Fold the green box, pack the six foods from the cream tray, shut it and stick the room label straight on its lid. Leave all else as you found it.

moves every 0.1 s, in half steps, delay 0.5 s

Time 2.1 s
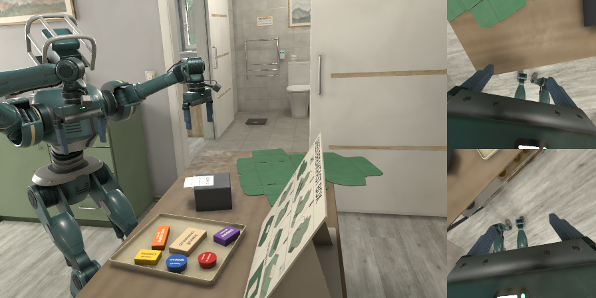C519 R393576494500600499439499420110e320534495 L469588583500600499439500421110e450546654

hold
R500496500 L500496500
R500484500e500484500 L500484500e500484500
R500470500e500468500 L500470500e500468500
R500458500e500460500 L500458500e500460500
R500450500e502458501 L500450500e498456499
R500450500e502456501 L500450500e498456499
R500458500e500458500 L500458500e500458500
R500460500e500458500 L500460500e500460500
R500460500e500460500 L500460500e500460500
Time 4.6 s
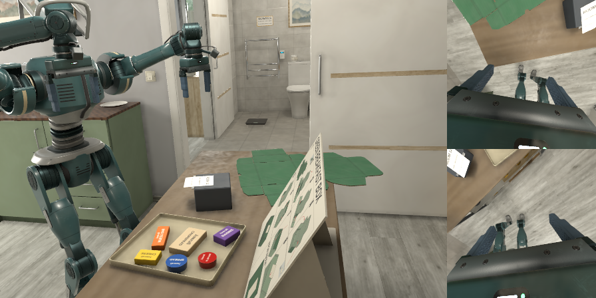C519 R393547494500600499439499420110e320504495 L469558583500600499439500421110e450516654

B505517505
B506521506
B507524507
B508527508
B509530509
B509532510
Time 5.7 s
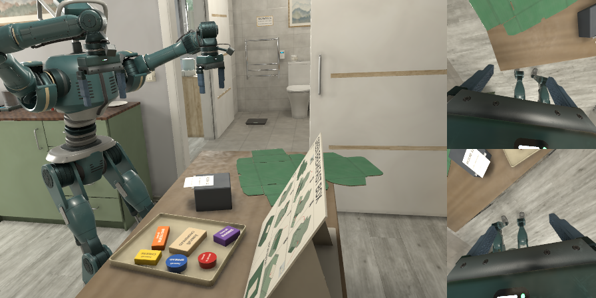C519 R412546506500600499442500418110e338504505 L484558598500600499442500418110e463516669

B510536510
B510535510
B509533510
B509531509
B508528508
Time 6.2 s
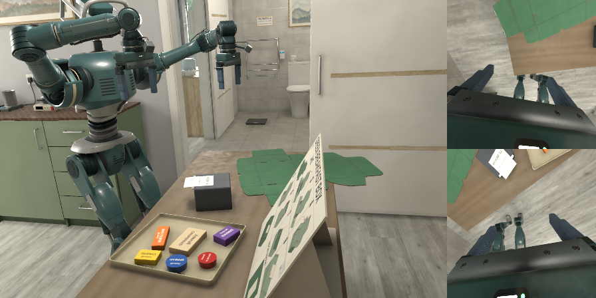C519 R433546523500600499446499416110e359504518 L501558617500600499446500416110e477516687

B507525508
B506522507
B506518505
B505514504
B503510503
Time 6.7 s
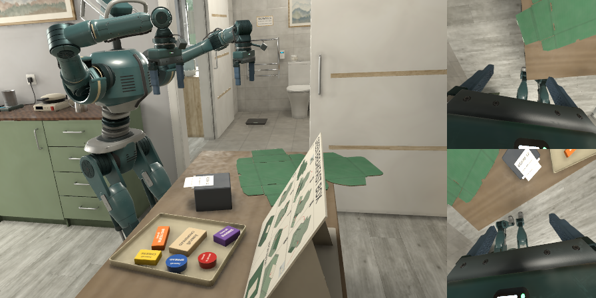C519 R452546539500600499449499414110e379504531 L517558635500600499449499414110e490516705

B501506502
hold
hold
hold
hold
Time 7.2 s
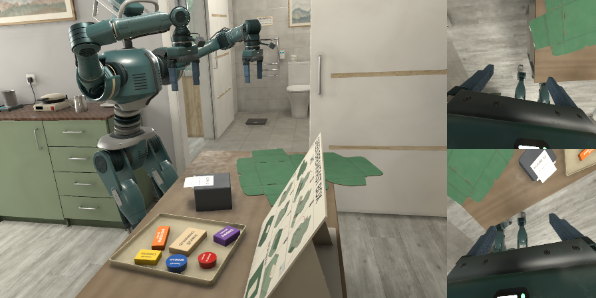C519 R464546548500600499451499413110e390504539 L526558647500600499451499413110e498516715

hold
R499512512512514494460 L507530463492494497460
R499524524524528488460 L514562423483490493460
R499528524529532487460 L516574407483488490460
R501526526529532487460 L517570409481488489460
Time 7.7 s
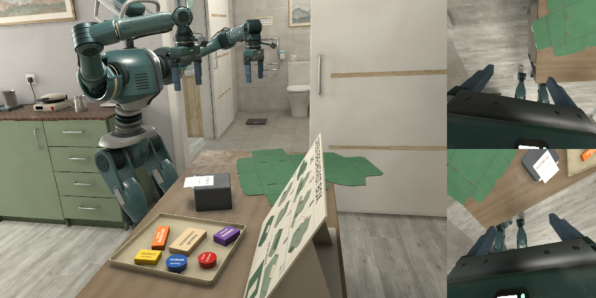C519 R465546550500600499451499413110e392504540 L527558648500600499451500413110e498516717

R500526527528532486460 L518570411480488490460
R501526526528532486460 L518570411480488490460
R501526523529532487460 L517572409480488490460
R499526524529532487468 L517572409480488490460
R502524524528532486500e452528487 L518570411480488490460e498536442
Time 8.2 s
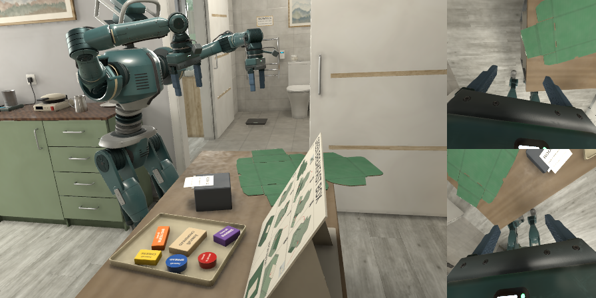C519 R465551554508599513438515423089e387508537 L530568635505599491457494410092e501520710

R502522524528532486500e453526490 L518568411480486490460
R501522523529532487500 L519568410480486490462
R500524520529532487500 L519570410481488489500
R500524520528532486500 L518570411479488487500
R500524520528532486500 L517568413478488489500
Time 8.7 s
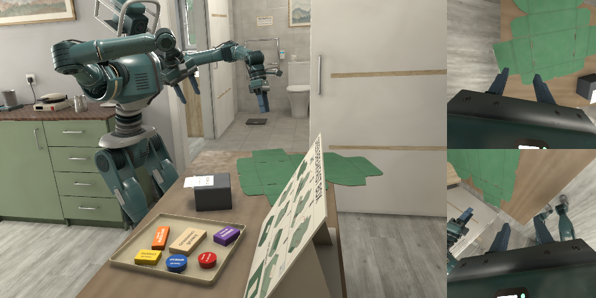C519 R465559562530589535422544457040e373518531 L535590608516595473467479408043e502533692

R502524521528532486500 L514566426483490493500
R501524518528532486500 L511564444488492493500
R500524517528532486500 L507560470
R500520517527530487500 L503552492497498498500
R501512513516518492500 L503530500
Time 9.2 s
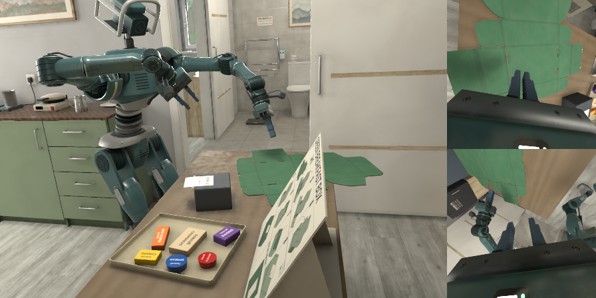C519 R465565567552574544421560492030e364526529 L540607586528588461475467409002e499544677

hold
hold
R500500497500500500500
L500500500
R500500500
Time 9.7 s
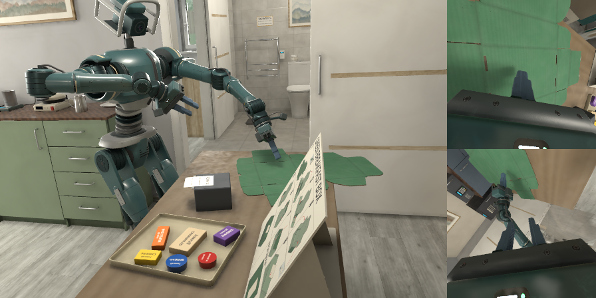C519 R466571573573554542433567532030e354533529 L542624574534582454479459411000e489557663

L500504500
L500506500
L500506500
L500506500
L498508499
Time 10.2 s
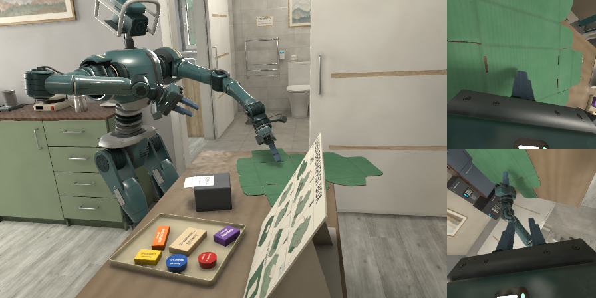C519 R466571573575552541435567536030e353534529 L542625574534582454479459411000e489558662

L497508500
L495508506
L492508514
L483508523
L476508532
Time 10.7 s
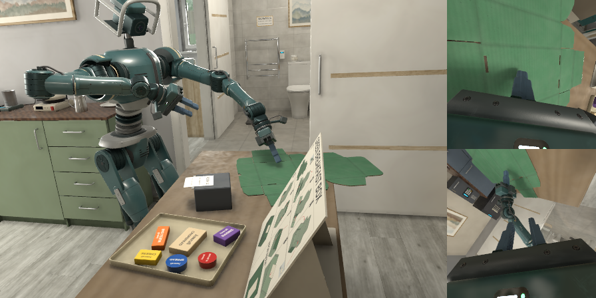C519 R466571573575552541435567535030e353534529 L542626574534582454479459411000e488559662

L468508544
L461508553
L452510562
L448512568
L445512571
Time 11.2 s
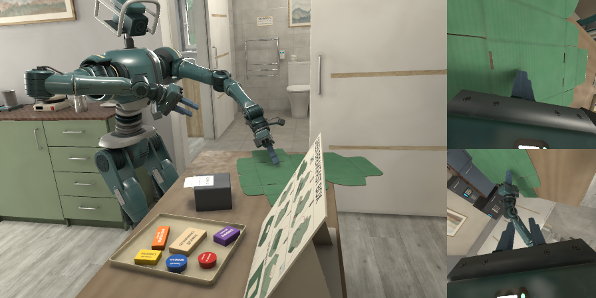C519 R466571573575552541435567535030e353534529 L540629576534582454479459411000e491558666

L444512573
L444510573
L446510570
L456510560
L466510547
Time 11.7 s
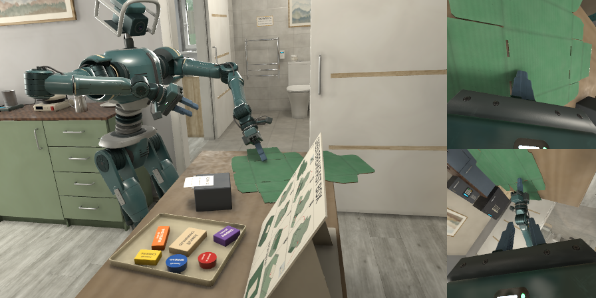C519 R466571573575552541435567535030e353534529 L529629591535581453478458412000e500552684

L480510527
hold
L498510503
hold
L500506500
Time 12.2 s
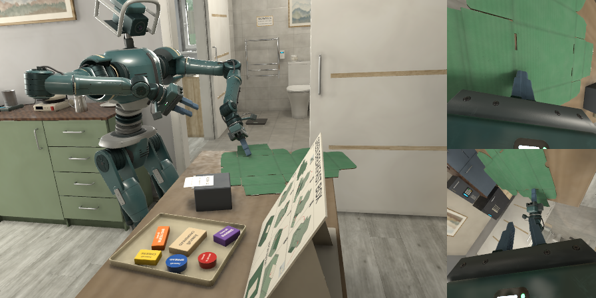C519 R466571573575552541435567535030e353534529 L515629609535581453478458412000e503551701

L510492490
L526478475
L545478452
L559492437500498500500
L565500431
L562502436500498500500
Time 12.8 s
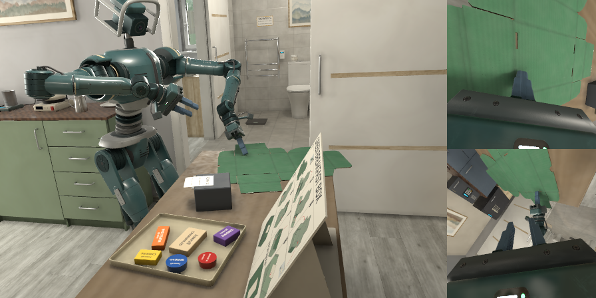C519 R466571573575552541435567535030e353534529 L512629612534582454478459411000e503551703

L542510456
L521520478
L508516493
hold
hold
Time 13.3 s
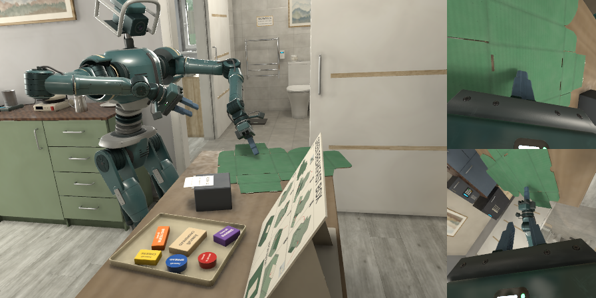C519 R466571573575552541435567535030e353534529 L525626599535582454479459411000e502549692

L502502501
L502504501
L502506501
L502508501
L500508503
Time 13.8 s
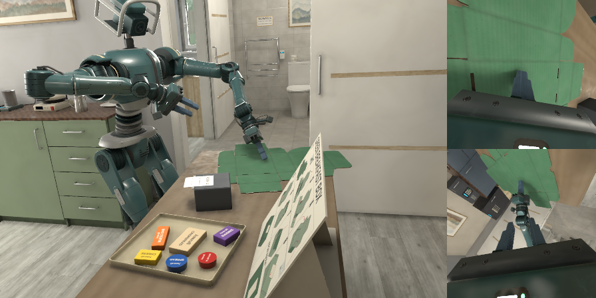C519 R466571573575552541435567535030e353534529 L531629593535582454480459411000e500552685

L498508509
L494510518
L488510531
L478510541
L463512550
L448512554
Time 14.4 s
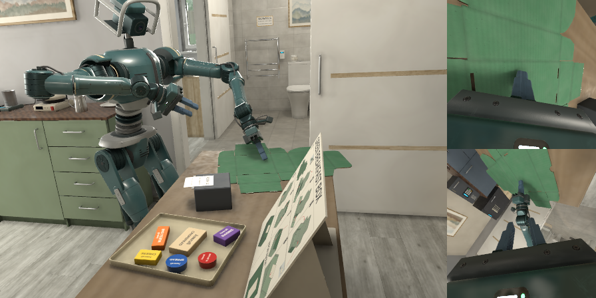C519 R466571573575552541435567535030e353534529 L531629593535582454480458411000e500553685

L431514551
L418514544
L408512534
L402512525
L402512515503500502500
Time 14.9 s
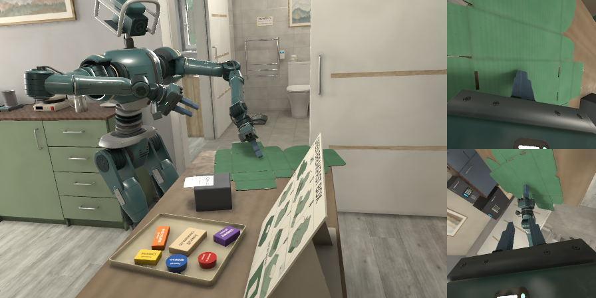C519 R466571573575552541435567535030e353534529 L525629602536581453479458412000e502552693

L401512509
L399512505
L402512502
L417512498
L432510498
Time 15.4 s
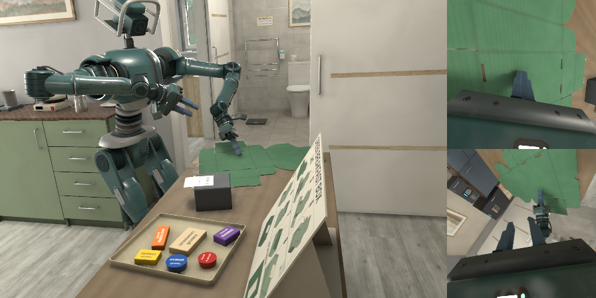C519 R466571573575552541435567535030e353534529 L504629610536581454480459411000e503554702

L460510498
hold
L492508501
hold
hold
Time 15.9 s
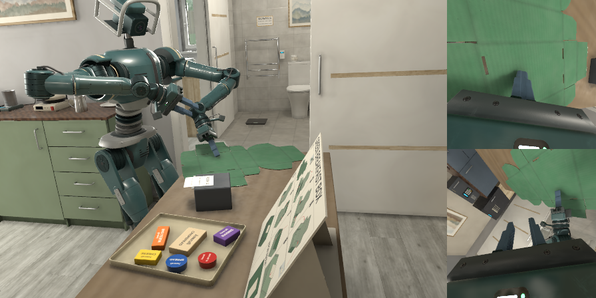C519 R466571573575552541435567535030e353534529 L481629611537581455480459411000e501561696

L491508506
L487508511
L484508518
L483508527
L476508537
L472510542
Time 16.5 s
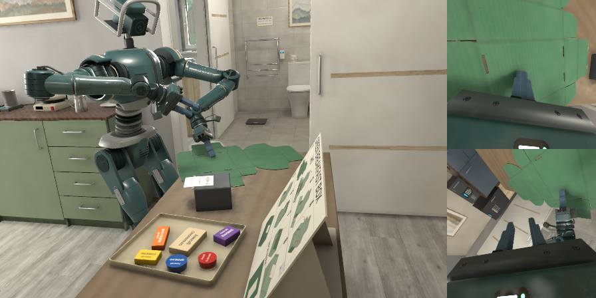C519 R466571573575552541435567535030e353534529 L478630610536581455480459411000e500562693

L473510540
L478508536
L485508524
hold
hold
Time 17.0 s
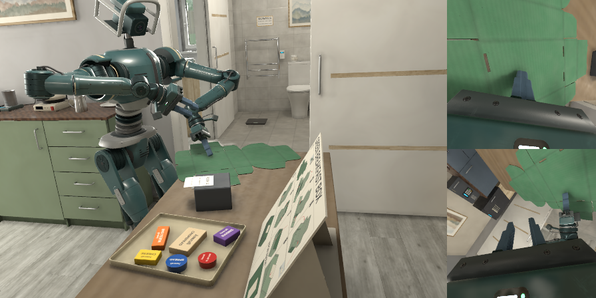C519 R466571573575552541435567535030e353534529 L474629615536581454480458411000e500563696

hold
R526450492509508474500 L503468510499496512540
R547400483517516446500 L510434517494490525540
R545380479520520435500 L518428523489484539540
R536382474521522438500 L523440529487480552540
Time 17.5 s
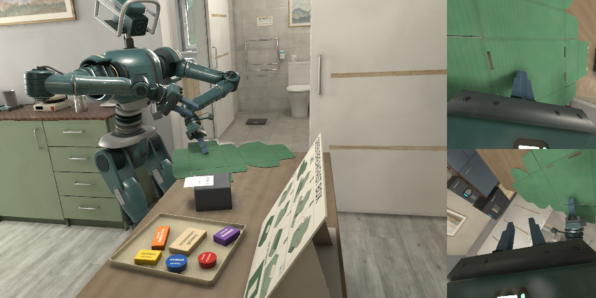C519 R466571573575552541435567535030e353534529 L470630622536581454480459411000e500565699

R521394471523520445500e500526497 L528448533482476561539
R505412474527516453500 L530452537480474565500
R483474485541510481500 L531454535480472565500
R469538502556500509500 L534456535480470565500
R459580512565492526500 L539460538482468566500
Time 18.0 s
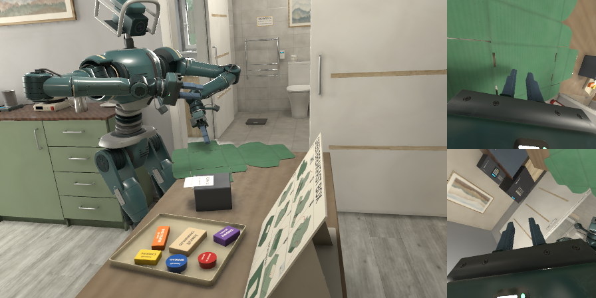C519 R474551569592514535468580550030e352536530 L473617626521585452498451413026e502557711

R455596517571488532500 L543466539483466567500
R454600518573486536500 L549474541488464568500
R453602520573486536500 L555484543490464567500
R455602521573486536500 L557488544490462567500
R455600521573486536500 L560490544492462568500e479502522
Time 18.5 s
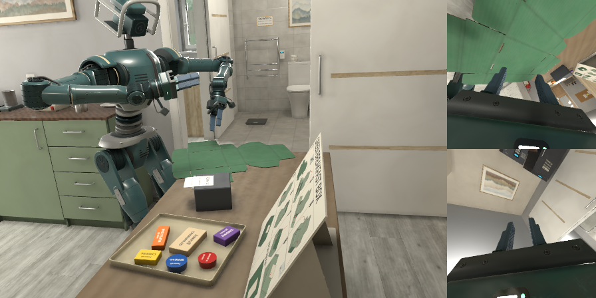C519 R471544566596487525487558580030e349542530 L482604636485576436552451430060e494549742

R455598521573486539500 L561490542494462570500e488498513
R452600522573486539500 L559490538492462571500
R452598522573488536500 L554492535494464572500
R452596522573488536500 L548496530495470571500
R453596523572486538500e537516487 L542498524494474570500
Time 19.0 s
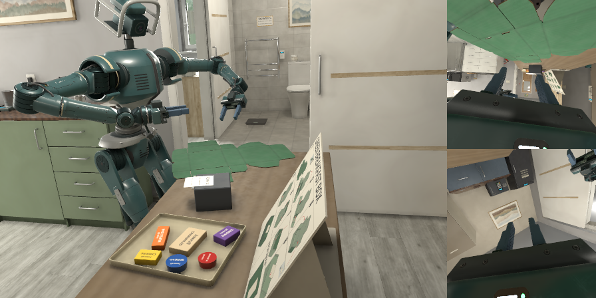C519 R457574572594501534467479592030e339545534 L499598650469549419593498464060e482550758

R455596521572486538500e548522485 L539498518495476568500
R456594520568486535500e550538489 L537500517496476569500
R456596520565488533500e551554495 L537500517495476571500
R471600516548492525500e561560498 L539500518494476572500
R491602513525496513500 L538502516495476571500
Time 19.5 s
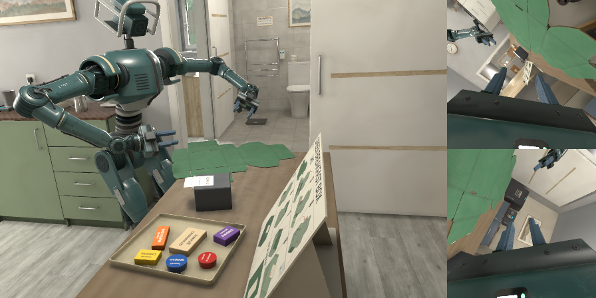C519 R445599577589505546475421556030e341548533 L512596658471526408584554489060e481551759

R500570507511498505500 L527502510497484548500
R500526503 L509500504497494518500
hold
hold
hold
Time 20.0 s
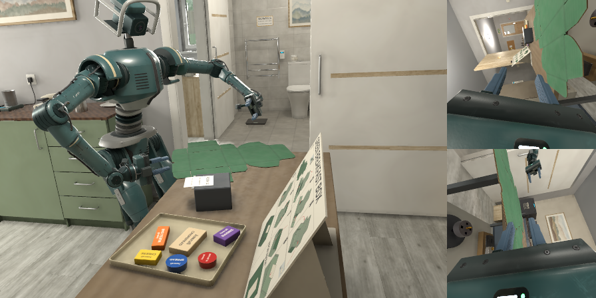C519 R435626582582500557498400503030e355559531 L523596664483504401531595499060e482554757

hold
R519498514500500500490
R539498528
R547498534
R541498532
R525498521
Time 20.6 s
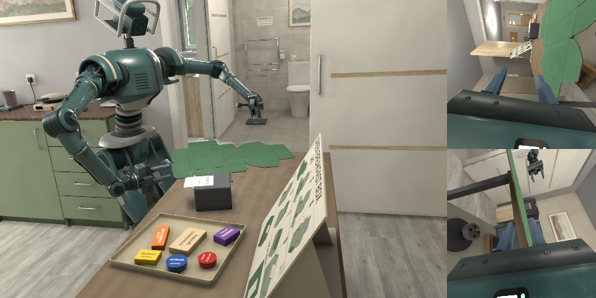C519 R435632583582500558500400500030e361566532 L525596665488501401517599498060e482555757

hold
hold
hold
hold
R500500500500500500480
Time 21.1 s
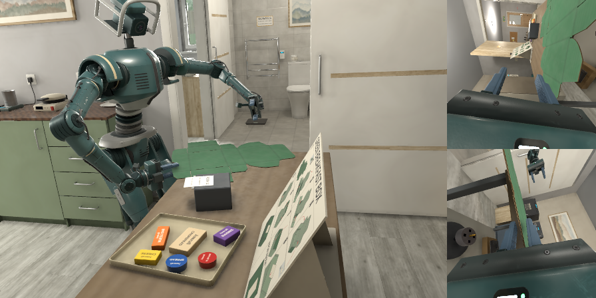C519 R444631589582500558500400499020e367569532 L525596665488501401517598498060e482555757

hold
hold
hold
hold
hold
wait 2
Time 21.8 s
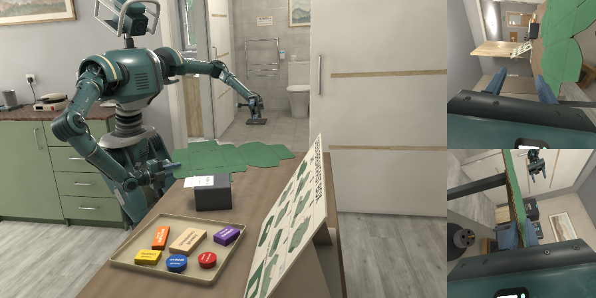C519 R445631590582500558500400500011e367569532 L525596665488501401517598498060e482555757

R513480502501508488500 L500504497502500501490
R526462505501516476500 L500510493
R532462506502520474500 L498524479
R535470506502520477500 L499542464
R537474507501520478500 L498550456
R534480505501518481500 L498550452
R519488504501512488500 L496532435
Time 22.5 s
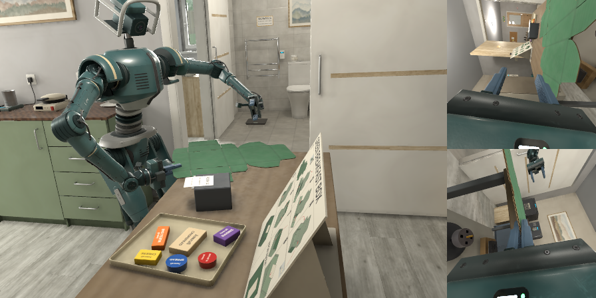C519 R446629590583497556496400500003e367570533 L525597664488501401517599499059e482555757

L495510419
L494500414
L493500415
L494500421
L495498432e518508459
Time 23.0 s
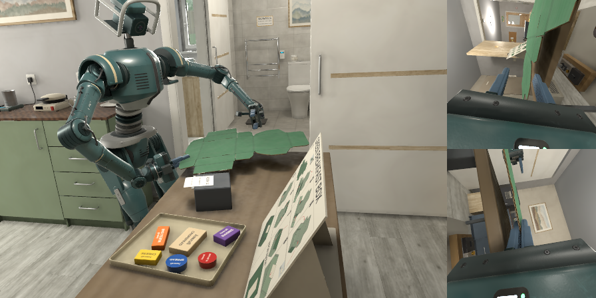C519 R456621592590478539476403502003e370578536 L525607655488501401517599499050e486562749

L495500446
L497500460
L498500479
L499500492
R502498504
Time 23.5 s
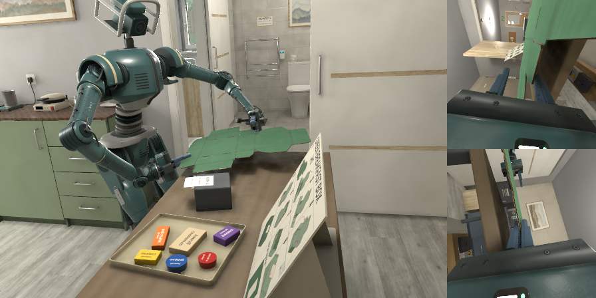C519 R456621592590477537475403502003e370579537 L523609632488501401517599499050e491569737

hold
L497500498498500499460
L497500498498500499460
L497500498500500500460
L497500498500500500461
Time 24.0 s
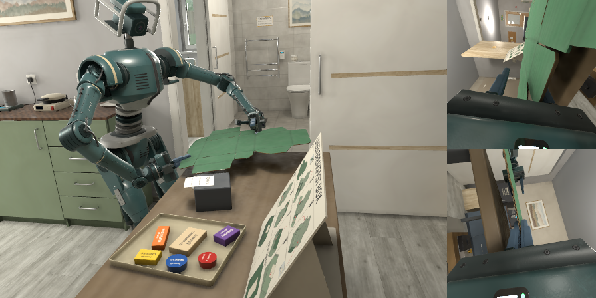C519 R456621592591477536475403502003e369579537 L523609623488501401517599499050e493570731

hold
hold
L497500500
hold
hold
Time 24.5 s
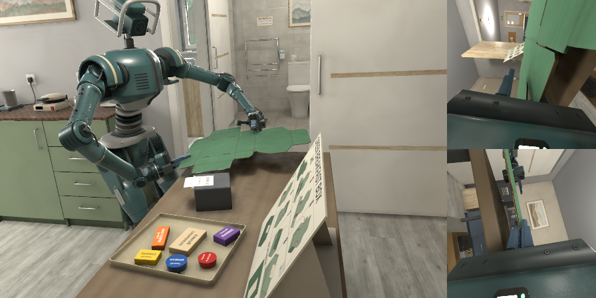C519 R456621591590477536475403502003e369579537 L523609623488501401518598499026e493570731

hold
R503496512501506508500 L504496488495510476500
R505494521503516520500 L509490477490520453500
R505494521505520524500 L507488473489522445500
R505494521508522523500e490504503 L502490474488522442500
R503492522508522523500 L496492475485524442500
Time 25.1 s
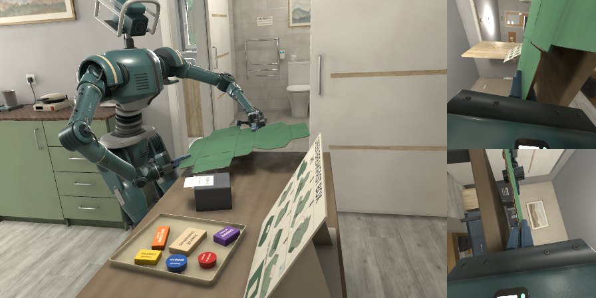C519 R456621592590477536474403502003e370579537 L523609623488501401518598499003e493570731

R503494522511524523500 L493492475483524443500
R502494524512524524500 L485494477479524445500
R502494524512524524500 L479492477475524447500
R501496523513524527500 L477492478473524448500
R502496521516522529500 L478494479474524451500
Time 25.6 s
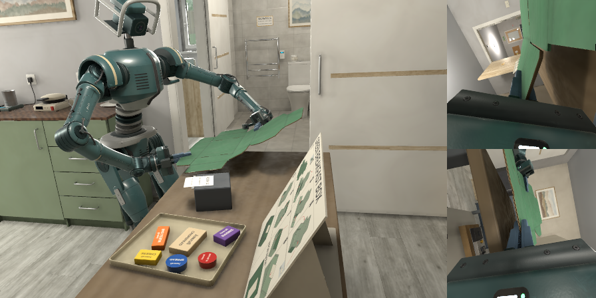C519 R457620596597492521492400502003e366580538 L525606618473502404552585487003e496570721

R505498514521514535500e529508504 L479500487478518456500e501498471
R510502507524506542500e534486490 L480508497480510463500e501500496
R516502499528502550500 L481512506480504470500e497508510
R518502496531500552500 L480516507482502474500
R515502493531498552500 L480518507485502477500
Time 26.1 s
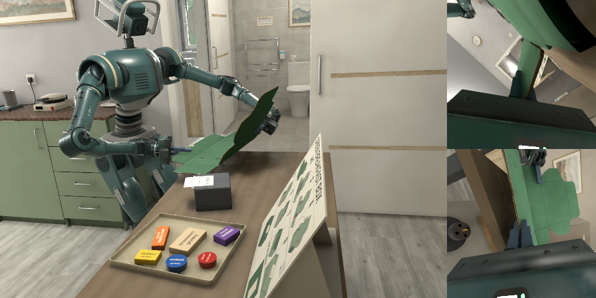C519 R456619602599515498514401492003e367587542 L522604611453504412580544459003e497572707

R511500495531498550500 L480518507487502478500
R512502494529498551500 L481520509489500482500
R518506493529496551500 L486520509491498486500
R520506490531494552500 L487520511492498487500
R523504489531494552500 L488518509494496488500
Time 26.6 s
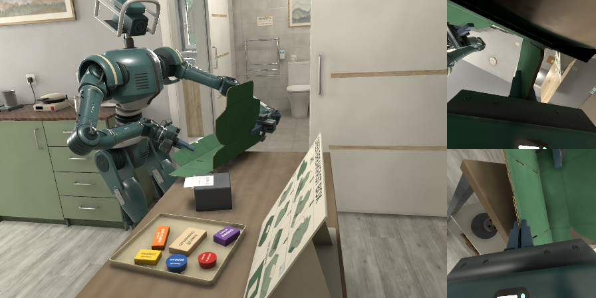C519 R459619603582557501554423465003e377580538 L518607611448505415585504448003e497573706

R520502493527496547500 L492516507499496494500
R518502496523496539500 L499516504504498505500
R512502497514498525500 L509512494513500522500
R507502500506500512500 L518506486522500538500
L514504488518500530500
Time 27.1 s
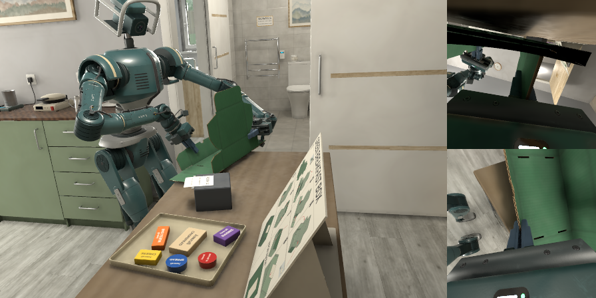C519 R462620601550584522580465452003e384569534 L515611614450505414585487450003e495576710

R502502501 L505502494509500512500
R502502501
hold
R502502501500498503540
R502502501500498503540
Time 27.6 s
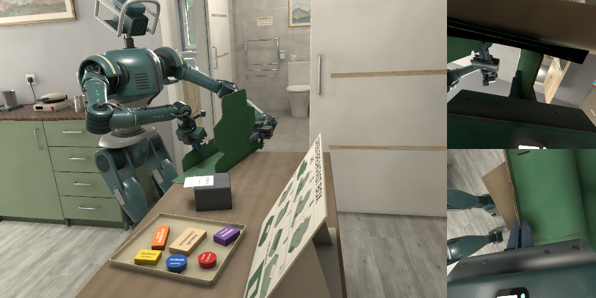C519 R465621599522590538587499451003e393565534 L517615613451504413587505451003e495578705

R503500500500500500540
R503500500500500500533
R501500498
hold
hold
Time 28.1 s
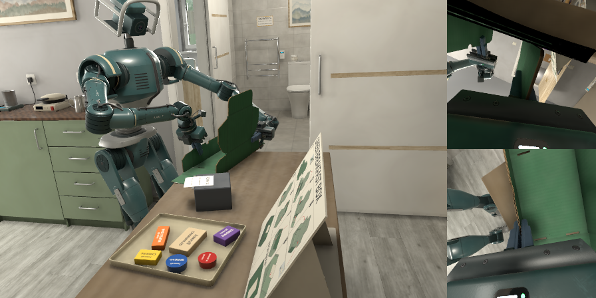C519 R465621599522590538587500451007e393565535 L518614613451505413587508452003e495578705

hold
R500500500498500499500
R512496501477502498500
R524488501446504495500
R536484499434508489500
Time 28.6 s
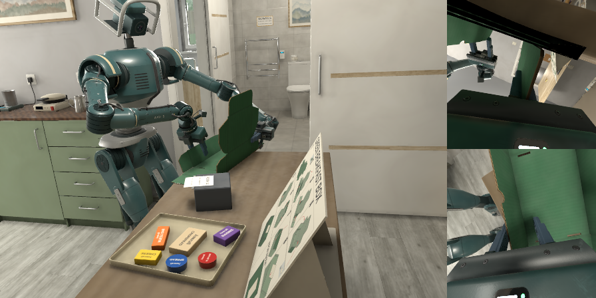C519 R465621599521590538587500451050e393565535 L517615613451504413587509452003e495578705

R539484494434510482500
R538488488446510475500e570482539
R540496482461508472500
R539508481477504478500 L494502498
R533518482489502487500
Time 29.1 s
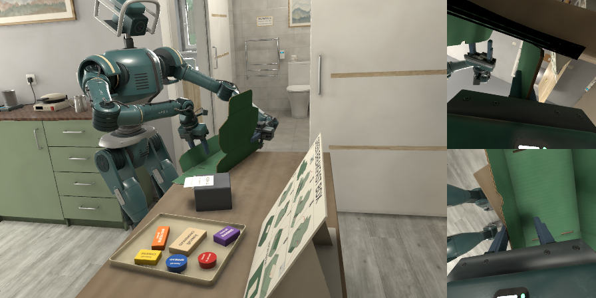C519 R469619599525596514586485452050e406562539 L518615613451504413587509452003e495578705

R521516488496500495500
hold
hold
R472480502513520502460
R443460503528540506460
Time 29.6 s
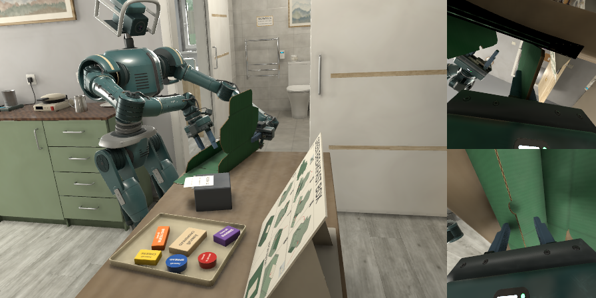C519 R477618596542588477577453457050e416560545 L518615613452504412588508452003e495578706

R439460495538550506460
R448468487545556503465
R451472482548560503500e428500460
R448476479548560503500e418502462
R442484475547564500500e400506464
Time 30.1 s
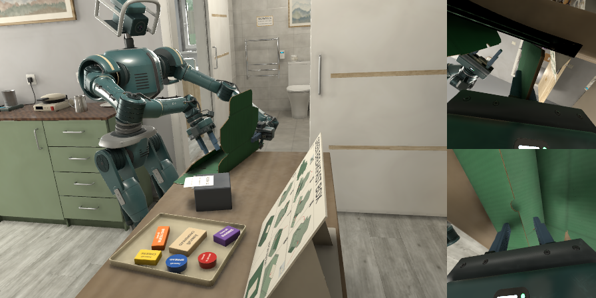C519 R477618595541588477574453452044e415561545 L518615613452504412587508452003e495578706

R432494470547566500500
R426502468544566500500
R426512468542566501500
R443530473534558500500
R463550476526546502500
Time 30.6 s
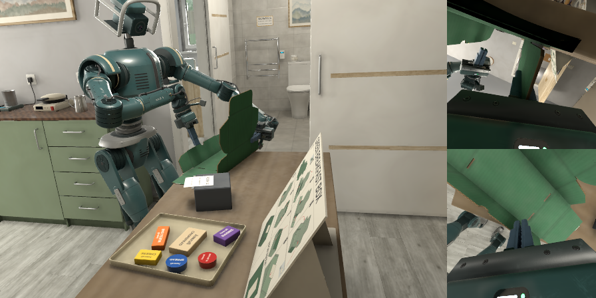C519 R462609592531595498537486408000e398562535 L517615613451504413587509452003e495578705

R491572481518530503500
R516582485511518505500
R538552478508508513500
R555510473507502518500
R563488485501500516500e577506500
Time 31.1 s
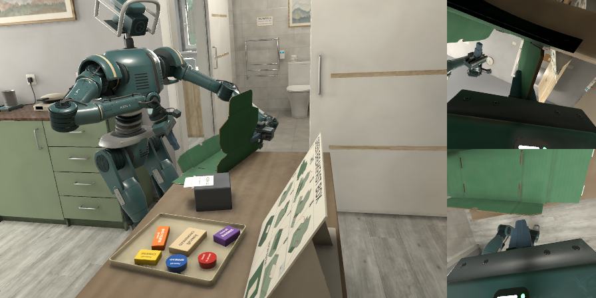C519 R444611583536592516477525406000e364561530 L517615613451504413587509452003e495578705

R564486500493502510500
R556486521481502499500
R542488538471504489500
R524494552470504480500
R511500560473502475500
